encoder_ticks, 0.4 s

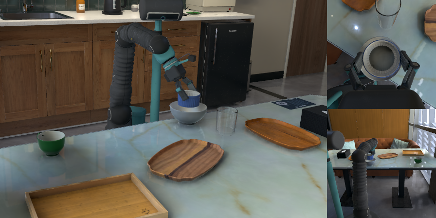R joints -37 5 87 28 61 131, 457 421 114, 12 60 -79, 98 -20 0, 87. Torso joints 140. Camera 2038 655 591, -93 -20 -32, -22 97 5
1624,2108,3035,2364,2737,3539,87,140

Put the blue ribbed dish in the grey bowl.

1624,2107,3062,2367,2714,3526,72,140
